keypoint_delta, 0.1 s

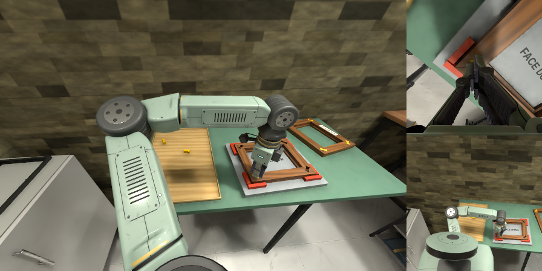R 189 432 331, 0 100 1, 60 -1 80, 0. Base. Camera 491, 0 62 78, 100 0 0

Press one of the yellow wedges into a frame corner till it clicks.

R500503502495500494501500502 B500500500
